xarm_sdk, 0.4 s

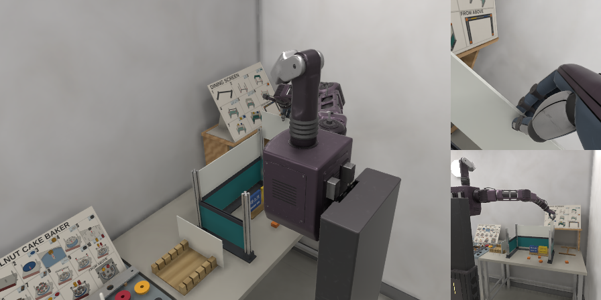R 509 -626 414, 19 -4 -98, 14 -99 7, 0, tips 12 33 104, 18 45 105, 4 43 105, -10 40 103, -23 39 90. Base. Camera -349 692 1157, 59 -63 -50, -75 -65 -7
arm.set_servo_cartesian([509.3, -626.3, 413.9, 175.8, -10.6, 9.1])
arm.set_gripper_position(0)
arm.move_thumb(12.4, 33.1, 104.1)
arm.move_index(17.9, 44.5, 105.0)
arm.move_middle(4.3, 43.2, 104.9)
arm.move_ring(-10.4, 40.5, 102.7)
arm.move_little(-22.9, 39.2, 90.4)
base.move(0.0, 0.0, 0.0)

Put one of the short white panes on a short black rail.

arm.set_servo_cartesian([510.0, -630.0, 377.1, 175.8, -10.6, 9.1])
arm.move_thumb(12.1, 58.4, 91.7)
arm.move_index(16.1, 27.5, 96.1)
arm.move_middle(3.7, 38.5, 101.8)
arm.move_ring(-9.4, 35.9, 100.6)
arm.move_little(-22.4, 38.7, 90.1)
base.move(0.1, 0.0, 0.0)
